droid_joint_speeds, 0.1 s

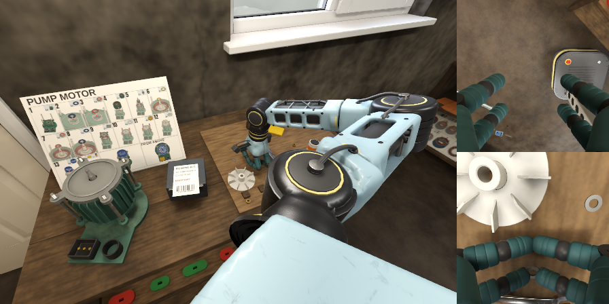R joints 89 122 -109 114 82 -72 28, 231 -544 19, 0 0 -100, 83 -56 0, 0, tips 18 -6 109, 19 7 108, -19 10 109, -19 -11 109. L joints 126 102 -99 128 -78 115 -60, 303 400 242, 0 0 -100, 0 -100 0, 56, tips 19 36 131, 19 -36 131, -19 -37 131, -19 36 131. Torso joints 619. Base. Head -62 45. Camera 89 -72 562, 33 -63 -70, -89 -47 0

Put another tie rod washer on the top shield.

[-0.03, -0.11, 0.13, 0.14, 0.02, -0.11, -0.33, 1.00, 0.000, 0.000, 0.000, 0.000, 0.000, 0.000, 0.000, 0.000, 0.000, 0.000, 0.000, 0.000, 0.00, 0.00, 0.00, 0.00, 0.00, 0.00, 0.00, 0.50, 0.000, 0.000, 0.000, 0.000, 0.000, 0.000, 0.000, 0.000, 0.000, 0.000, 0.000, 0.000, 0.000, 0.000, 0.000, 0.00, 0.00, 0.00]
